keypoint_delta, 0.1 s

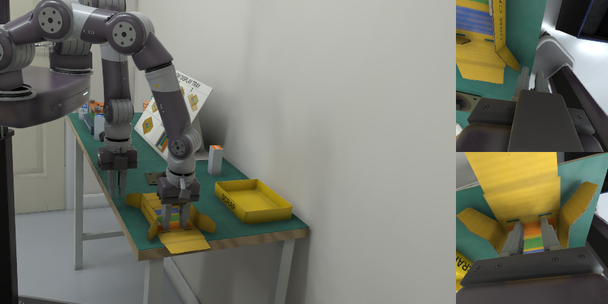R -80 552 1082, -5 99 11, -91 0 -40, 34. L -248 525 1179, 1 100 0, -91 1 -42, 15. Base. Camera 1367, 3 31 95, 99 -10 0

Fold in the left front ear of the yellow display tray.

R501506500502500503494500499 L526512518495500498503501502 B500500500
